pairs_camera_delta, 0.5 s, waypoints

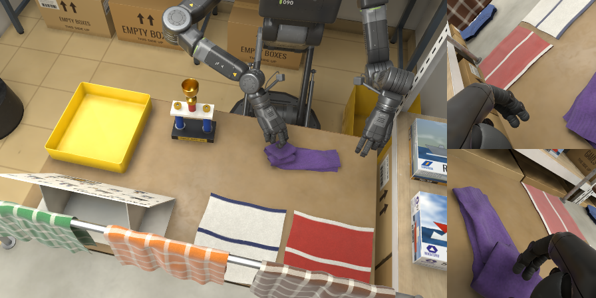R 175 -33 1350, 7 63 77, 56 62 -55, 29, tips 15 26 124, 24 70 125, 7 70 125, -10 40 65, -21 39 59. L 442 -16 1257, -1 54 84, 41 -77 49, 44, tips 15 -17 125, 24 -76 125, 6 -76 125, -10 -40 66, -21 -39 59. Base. Camera 1173, 1 -54 -84

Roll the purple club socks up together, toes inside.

R: position x=-4 y=+19 z=+28 rotation rx=-0.5 ry=+0.4 rz=-0.3 grip=+4 thumb thumb_x=+0 thumb_y=-3 thumb_z=+0 index index_x=+0 index_y=+1 index_z=+1 middle middle_x=+0 middle_y=+1 middle_z=+1 ring ring_x=+0 ring_y=+0 ring_z=+1 little little_x=+1 little_y=+0 little_z=+0 | L: position x=+0 y=+0 z=+0 rotation rx=+0.0 ry=-0.1 rz=-0.1 grip=+1 thumb thumb_x=+0 thumb_y=+0 thumb_z=+0 index index_x=+0 index_y=+0 index_z=+0 middle middle_x=+0 middle_y=+0 middle_z=+0 ring ring_x=+0 ring_y=+0 ring_z=+0 little little_x=+0 little_y=+0 little_z=+0 | base forward=+0 left=+0 turn_left=+0.0
